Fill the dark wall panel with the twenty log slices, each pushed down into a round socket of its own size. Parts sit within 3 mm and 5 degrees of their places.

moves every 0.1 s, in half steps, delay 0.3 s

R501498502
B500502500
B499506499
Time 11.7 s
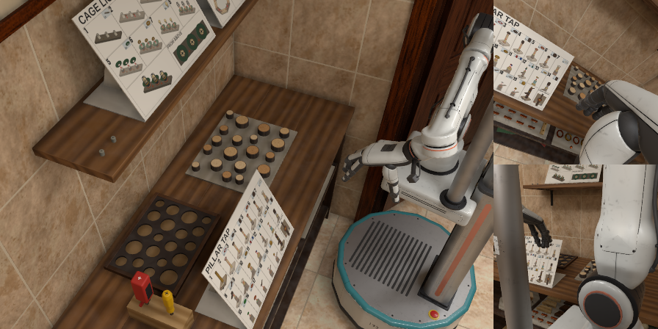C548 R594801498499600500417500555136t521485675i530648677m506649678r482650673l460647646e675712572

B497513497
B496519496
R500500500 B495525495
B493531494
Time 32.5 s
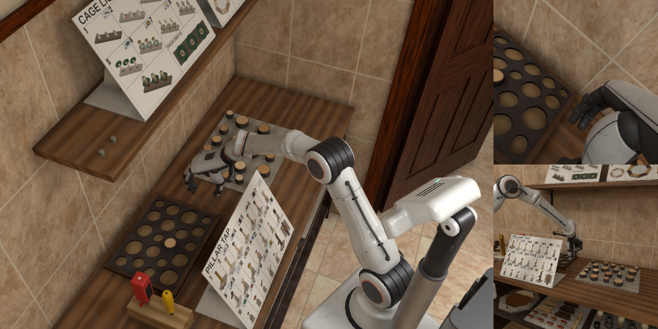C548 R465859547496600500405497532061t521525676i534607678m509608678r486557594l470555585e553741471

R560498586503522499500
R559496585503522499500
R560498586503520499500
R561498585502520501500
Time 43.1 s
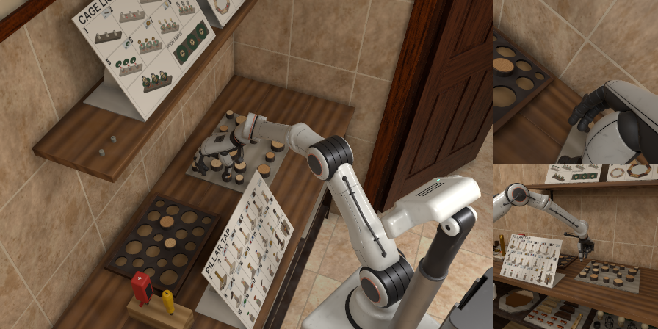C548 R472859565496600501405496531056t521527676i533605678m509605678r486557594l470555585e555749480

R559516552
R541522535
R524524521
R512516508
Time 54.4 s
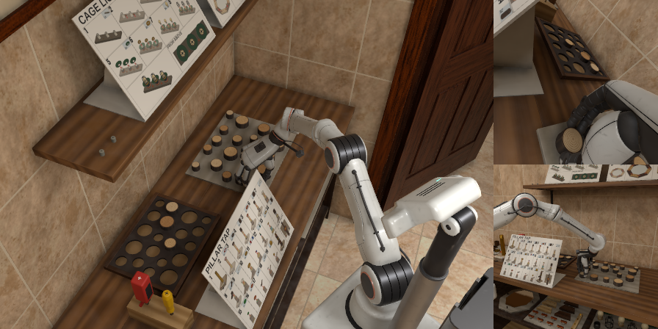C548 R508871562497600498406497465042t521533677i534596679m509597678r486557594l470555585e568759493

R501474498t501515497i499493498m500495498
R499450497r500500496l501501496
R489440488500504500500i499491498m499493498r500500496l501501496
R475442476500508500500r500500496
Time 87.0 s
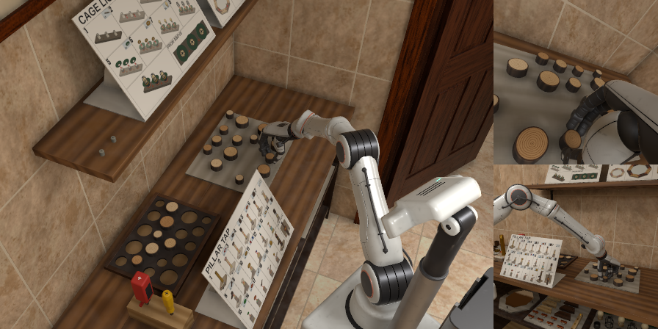C548 R524869597491600497441497581030t521541676i534593678m509593677r486557590l470556581e575751490

R413472451499506497500r500501496l500501497
R404482443498506499500
R405488441500504500500r500501496l500501497
R406492439500504500500
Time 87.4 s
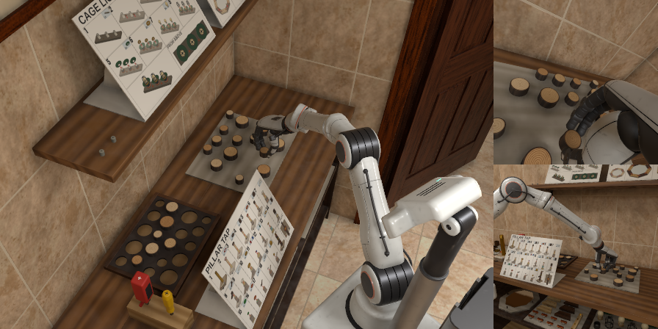C548 R513858591490600498445496583030t521541676i533592678m509593677r486558585l470558577e570743482

R405492436
R408494436500502500500r499502498l500501499
R409494434500502500500
R411496431500504500500
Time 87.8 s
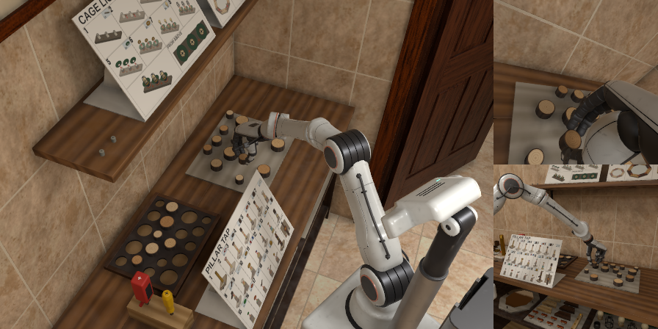C548 R494856580490600498447496585030t521541676i533592678m509592677r486558581l469559574e563740477

R413494429
R414496428500502500500
R415496429500504500500
R418496425500504500500
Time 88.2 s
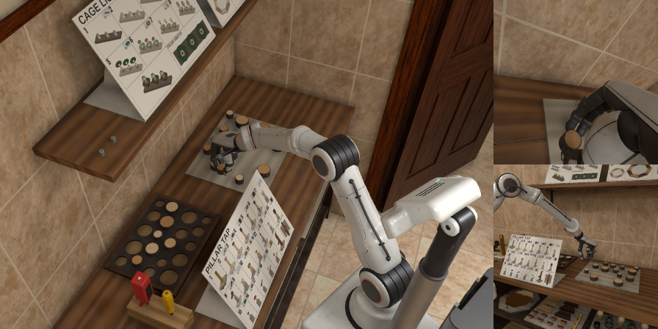C548 R472855564490600499449496586030t521541676i533592678m509592677r486560580l469560573e553739468

R419496424500504500500
R420498422500504500500
R421500420500506500500
R422500419500508500500
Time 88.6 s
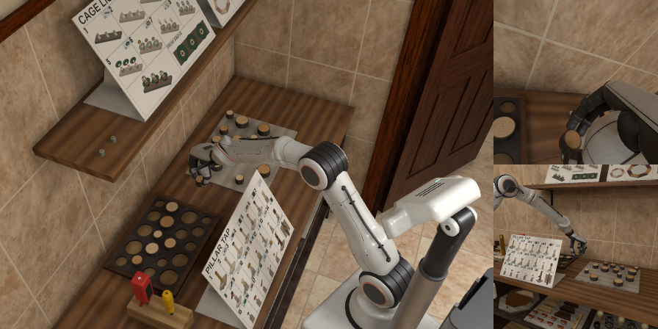C548 R455854550490600499451496587030t521541676i533592678m509592677r486560580l469560573e546739463

R424500420499508502500
R424500415499508502500
R425500414500510500500
R427500415502512501500
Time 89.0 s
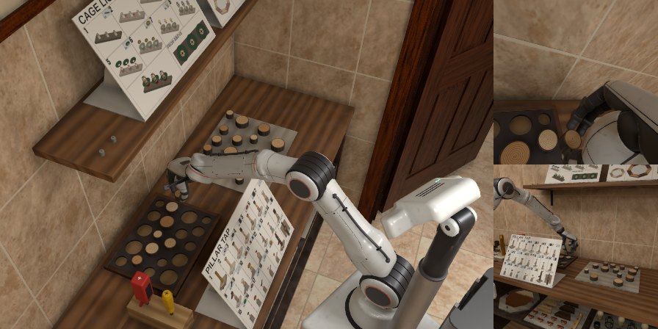C548 R435855531491600499456497590030t521541676i533592678m509592677r486560580l469560573e536742454

R430502414502514501500
R431502413500516500500
R429502412500518500500
R432506411500520500500
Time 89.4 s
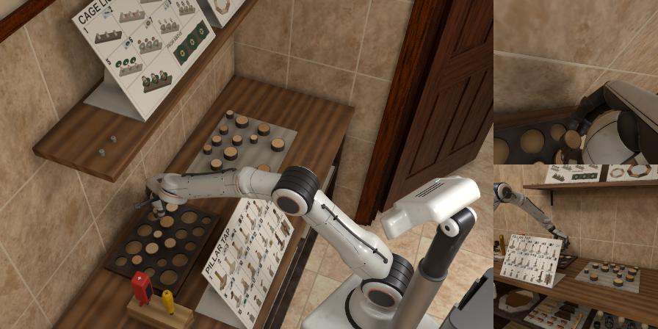C548 R418855512490600500464496593030t521541676i533592678m509592677r486560580l469560573e526748445

R434510412500520500500
R441514419499522502500
R452520432499520502500
R466528451500516500500
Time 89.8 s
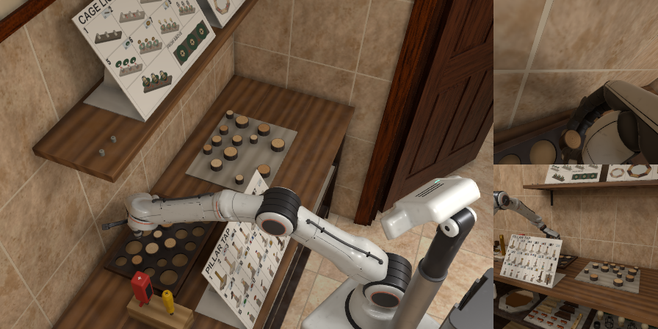C548 R405856495491600501476496597030t521541676i533592678m509592677r486560580l469560573e518757438

R481530471500512500500
R493520488499508502500
R499504497
hold
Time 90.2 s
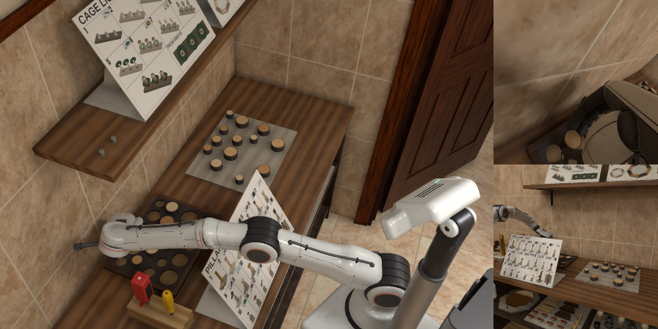C548 R394861480491600503491496600030t521541676i533592678m509592677r486560579l469560573e508776431

hold
hold
hold
R505498503
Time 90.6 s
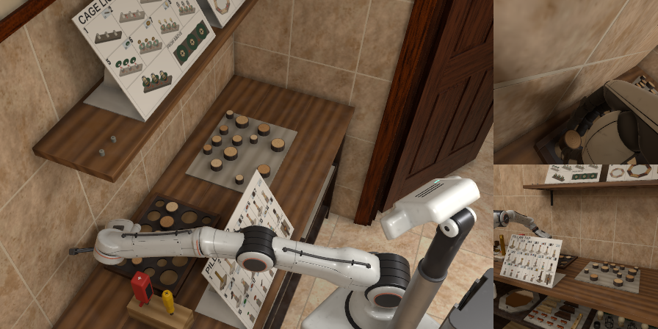C548 R392864479490599503495496600030t521541676i533592678m509592677r486560579l469560573e506782430

R507498504
hold
R504496501500500500500
hold
hold
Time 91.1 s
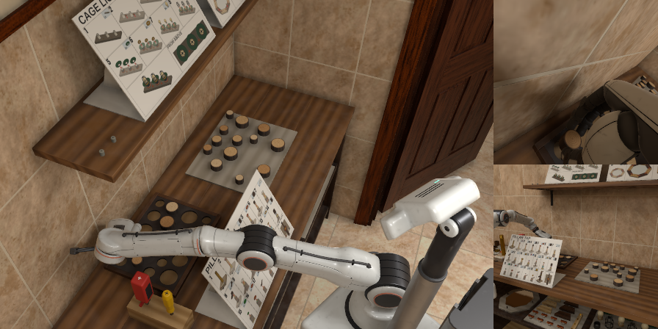C548 R393864479490599503495497600030t521541676i533592678m509592677r486560579l469560573e507781430

R504510498
R504520493
R503524495
R501516498
R503512499
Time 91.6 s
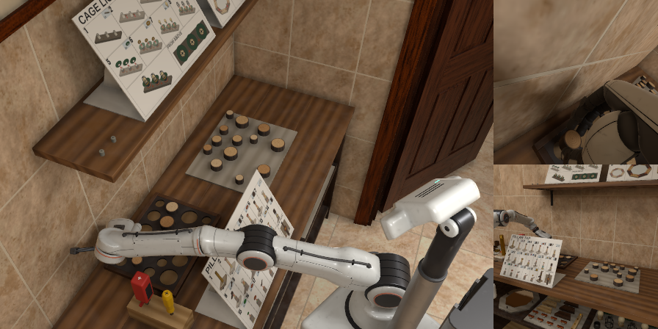C548 R393865479491600503495497600030t521541676i533592678m509592677r486560579l469560573e506782430

R503510499
R504512501
R504512501
R503506499
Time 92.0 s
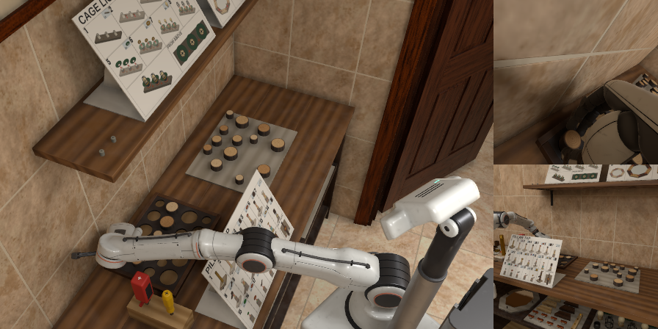C548 R393870479491600503495497600030t521541676i533592678m509592677r486560579l469560573e506784430

hold
hold
Rt500506499i500497499m500498499
R503500499t501500500i500500501m500499500
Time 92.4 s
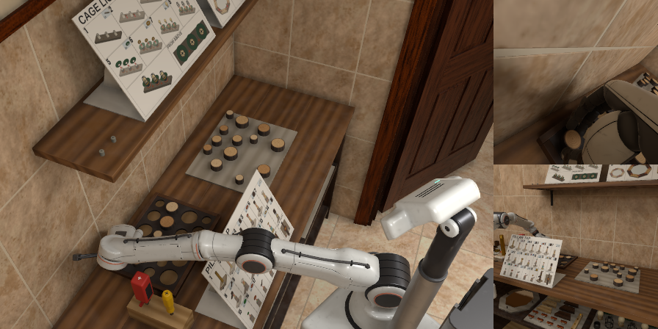C548 R393871479490599503495497600030t521541676i533592678m509592677r486560579l469560573e506785430

Rt500499500i500501500m500501500
R503498499t500498500i500502500m500502500
Rt500498500i500502499m500502500
R506492499t500497500i500503500m500503500
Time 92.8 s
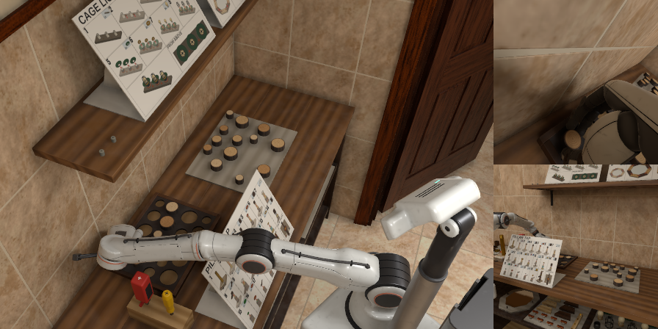C548 R393871479490599503495497600032t521540676i534593678m509593678r486560579l469560573e506785430

R506470499t500490500i500508500m500508500r500500504l501497503
R505448503500498500500t500485500i500514500m500513500r500498505l500498504
R517444518500494500500t500487500i500513500m500512500r500498510l501497508
R535454538500492500500l500499504
R553468562500488500500m500503500
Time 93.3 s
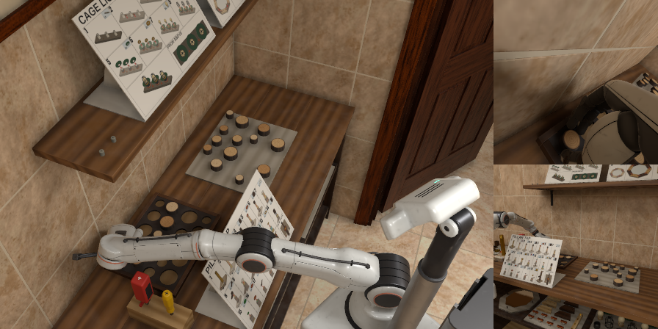C548 R393869479490599503495497600040t521536676i534597678m509598678r486560580l469559573e506783430

R566478578500486500500r500500503l501500502
R571488584500486500500r500500503l501500502
R574494583500488500500r500500503l501500502
R574498583500490500500r500499502l500500502
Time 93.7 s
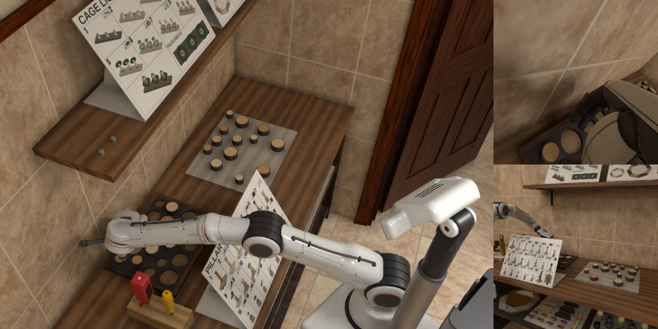C548 R399860486490599503488496599065t521523676i534610678m509610678r486558590l469557580e512767434

R572496582500490500500l500500502
R574496583500490500500
R574496583500492500500l501499501
R574498583500494500500l501499501
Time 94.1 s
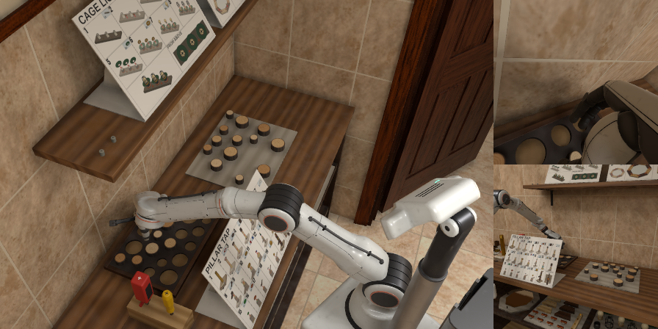C548 R416859507490600501477497597066t521523676i534610678m509610678r486557593l469556582e524750444

R574498581500494500500
R575498582500494500500
R574496581502494501500
R576498580
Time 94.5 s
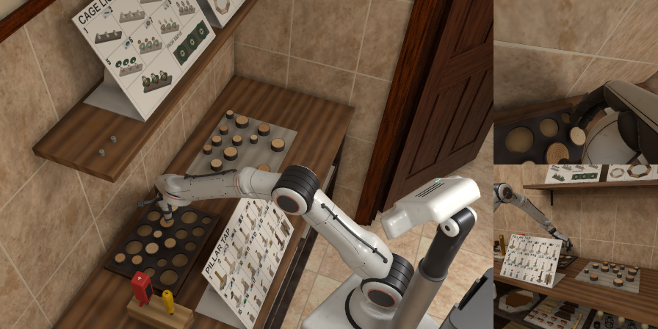C548 R432859525490600500471497596066t521523676i534610678m509610678r486557594l470555584e533744453

R577498578500496500500
R577498578
R580498578500498500500
R577496576500496500500
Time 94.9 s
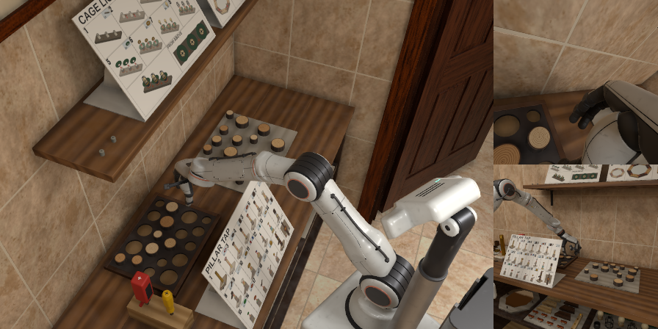C548 R448859542490599500467497594066t521523676i534610678m509610678r486557594l470555584e541741460

R579496577
R580498575502498501500
R581498573502498501500
R582498575500498500500
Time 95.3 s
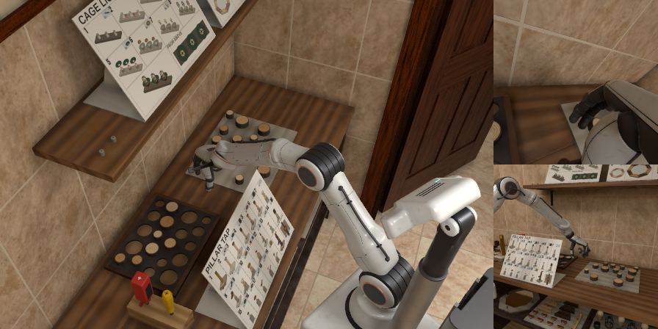C548 R464859560490600499464497593066t521523676i534610678m509610678r486557594l470555584e548741468

R581498573500498500500
R581500569500496500500
R584496568
R584496568502498501500
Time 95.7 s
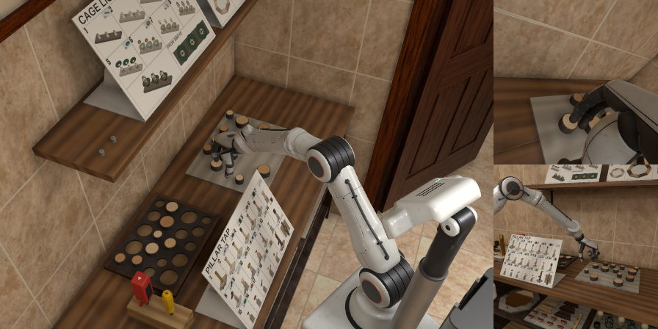C548 R482859576490599499463497593066t521523676i534610678m509610678r486557594l470555584e556743475

R584498568502496501500
R584498566
R586498565503496499500
R587498564503496499500
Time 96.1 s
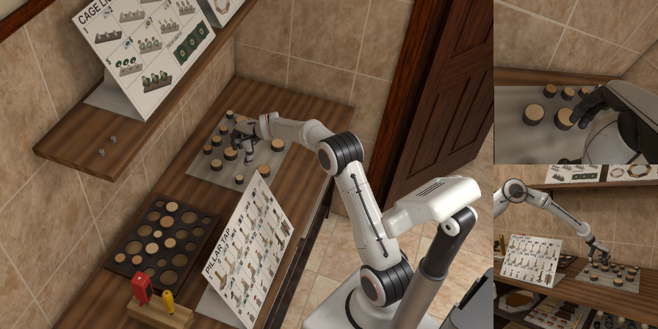C548 R497859590490599499461497592066t521523676i534610678m509610678r486557594l470555584e562745481

R587502561502496501500
R579508555502496501500
R569516548502496501500
R550522533
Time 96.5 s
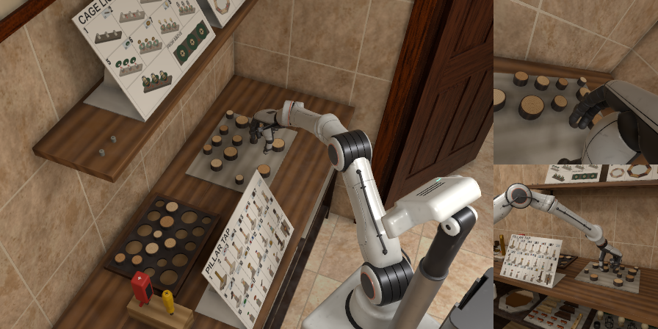C548 R516859605491600499458497591066t521523676i534610678m509610678r486557594l470555584e570751489

R529524517
R511514505503500499500
hold
hold
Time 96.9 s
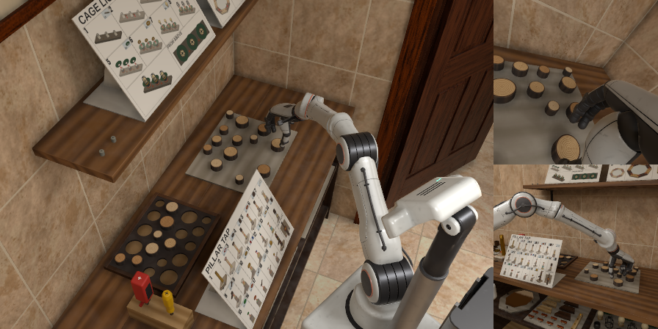C548 R531863615490599498455497589066t521523676i534610678m509610678r486557594l470555584e577759496

R499498497500500500500
hold
hold
hold
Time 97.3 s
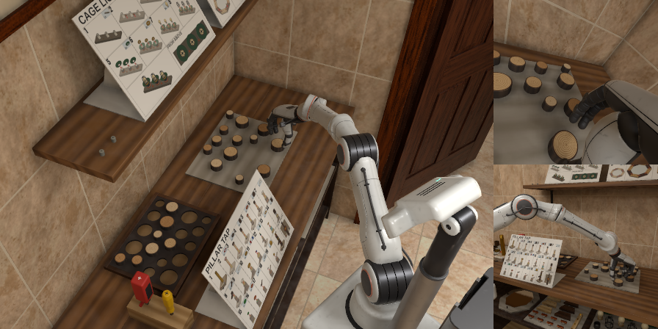C548 R533865616490599499455496589066t521523676i534610678m509610678r486557594l470555584e577761496

hold
R498496496
R497496493
hold
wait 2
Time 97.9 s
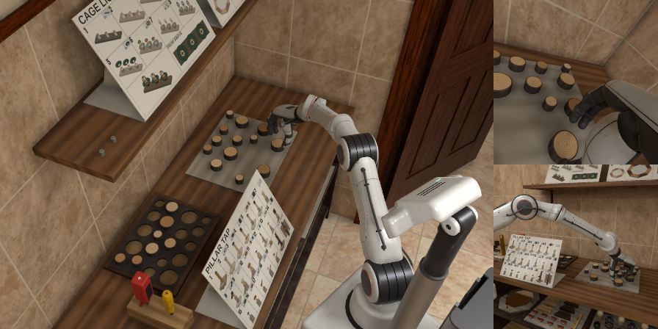C548 R532865616490599499455496589066t521523676i534610678m509610678r486557594l470555584e577761496

R501516498t500504500i500496500m500496500
R500532500
R500532500t500504500i500496500m500495500
R498518499t500504500i500496500m500496500
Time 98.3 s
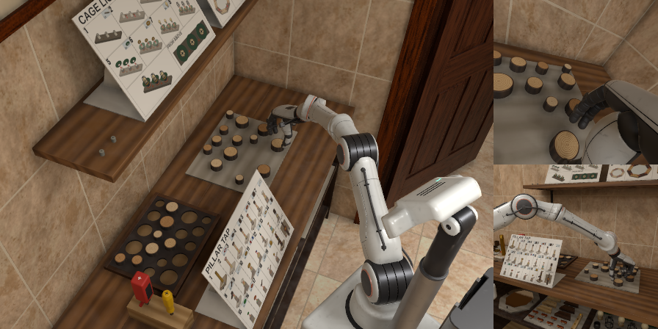C548 R532865616490599499455496589066t521523676i534610678m509610678r486557594l470555584e577761497

R501508496i500496500m500496500
Rt500503500i500496500m500496500
Rt500498500i500496500m500501500
Rt500502500i500499500m500499500
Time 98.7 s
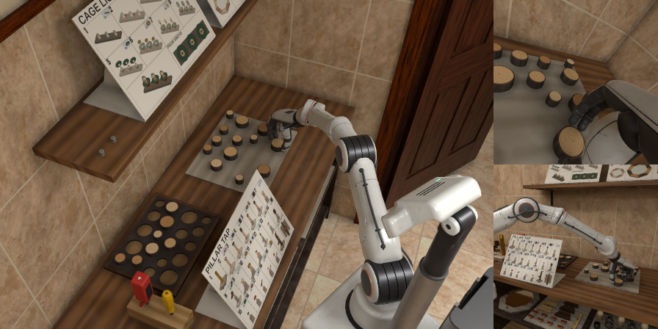C548 R532871616490599499455497589055t521528676i534604678m509604678r486557594l470555584e577764498

R501492498t501508499i500499500m500497499r500501497l500501498
R501472498t501514498i499497499m500494498r500500496l501501496
R498450496i499496499r500500496
R485442487500502500500i499494499m500493499r500500496l501501496
